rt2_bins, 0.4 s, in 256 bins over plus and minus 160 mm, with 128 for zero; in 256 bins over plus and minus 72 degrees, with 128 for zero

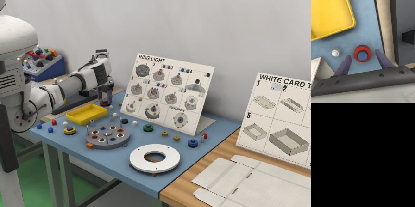R 862 283 30, -1 0 -100, 9 100 0, 72. Base. Camera -219 -927 668, 72 58 -38, 62 -78 -2

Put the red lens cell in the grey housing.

0 128 128 118 128 128 127 88 128 128 128
